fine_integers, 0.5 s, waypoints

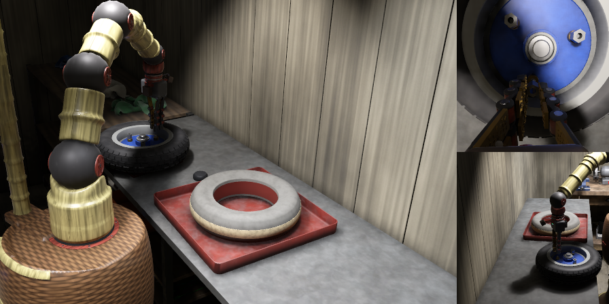R 633 353 136, 0 0 -100, -5 100 0, 16. Base. Camera -600 -960 849, 72 55 -42, 62 -78 3
63328,35253,13611,-707,31406,56,1608,0,0,0

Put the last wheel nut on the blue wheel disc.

63346,35306,12367,-708,31393,72,24,-1,2,1
